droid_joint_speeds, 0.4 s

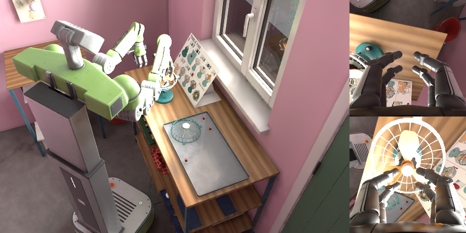R joints -18 51 6 61 105 165 126, 634 -21 185, 0 0 -100, 100 -6 0, 35, tips 18 -26 146, 18 26 146, -18 25 147, -18 -25 147. L joints 0 40 44 22 131 133 14, 666 194 170, 0 0 -100, 45 89 0, 23, tips 18 19 146, 18 -20 147, -18 -20 146, -18 19 146. Torso joints 685. Base. Camera -628 -888 1486, 57 36 -74, 53 -85 0

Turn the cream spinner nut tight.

[0.00, 0.06, -0.12, -0.01, 0.27, -0.27, -0.22, 0.69, 0.000, 0.000, 0.000, 0.000, 0.000, 0.000, 0.000, 0.000, 0.000, 0.000, 0.000, 0.000, 0.00, 0.00, 0.00, 0.00, 0.00, 0.00, 0.00, 0.82, 0.000, 0.000, 0.000, 0.000, 0.000, 0.000, 0.000, 0.000, 0.000, 0.000, 0.000, 0.000, 0.000, 0.000, 0.000, 0.000]
